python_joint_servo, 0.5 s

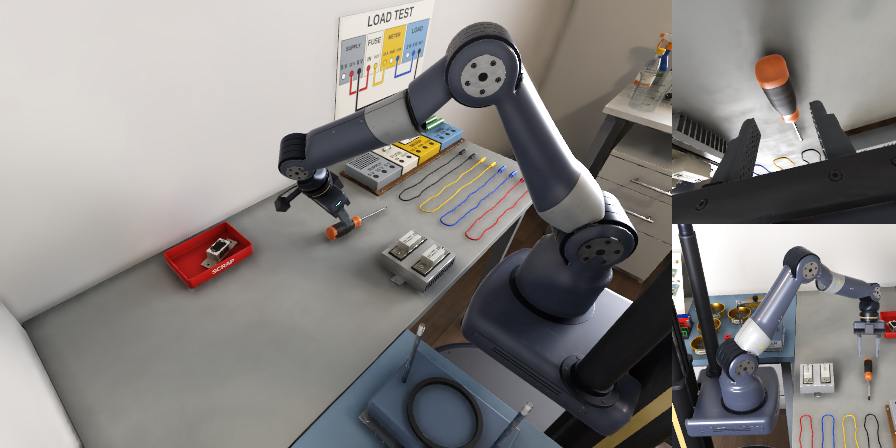R joints -32 51 70 -24 79 -44, 506 173 69, -5 -49 -87, 100 -10 0, 49. Torso joints 451. Base. Camera 51 693 637, 50 -57 -65, -72 -69 5
arm.servo_j([-0.554, 0.883, 1.222, -0.413, 1.384, -0.767])
arm.gripper.move(0.049)
torso.move(0.451)
base.move(0.000, 0.000, 0.000)

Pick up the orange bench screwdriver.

arm.servo_j([-0.556, 0.960, 1.226, -0.417, 1.316, -0.725])
